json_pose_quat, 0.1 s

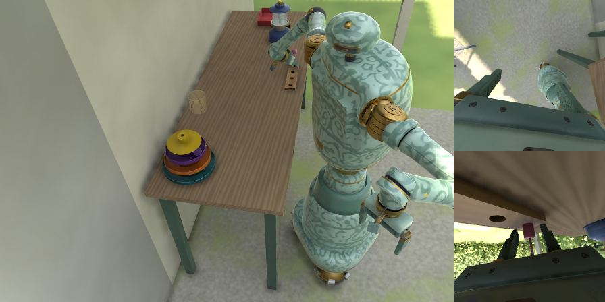R -56 -713 35, -65 -30 -70, 41 -91 0, 45. L 268 546 319, 0 0 -100, 29 -96 0, 110. Base. Camera 746 980 1246, -14 -69 -71, -95 30 -10
{"right": {"position": [-0.056, -0.713, 0.035], "rotation": [0.082, 0.900, 0.196, -0.380], "gripper": 0.045}, "left": {"position": [0.268, 0.546, 0.319], "rotation": [0.000, -0.989, -0.148, 0.000], "gripper": 0.110}, "base": [0.000, 0.000, 0.000]}

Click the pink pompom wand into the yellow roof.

{"right": {"position": [-0.057, -0.713, 0.035], "gripper": 0.005}}
